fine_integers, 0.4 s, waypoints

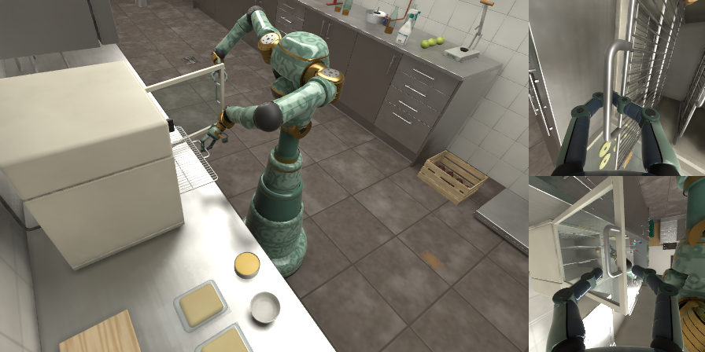R 168 -365 182, 40 85 -34, -90 43 0, 29, tips 0 -20 96, 0 20 97. L 430 3 137, 78 11 -61, 62 0 79, 0, tips 0 -3 92, 0 -5 96. Camera 753 797 844, -45 -56 -70, -83 55 9
16800,-36526,18227,-10636,16802,7483,2902,0,-1987,9625,0,2005,9722,43048,325,13717,16591,17538,9236,0,0,-321,9243,0,-520,9618

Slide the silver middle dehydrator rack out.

16804,-36512,18177,-10712,16691,7603,2869,0,-2009,9624,0,2041,9716,40403,305,13736,16651,17527,9309,76,0,-2360,7259,0,2949,5808
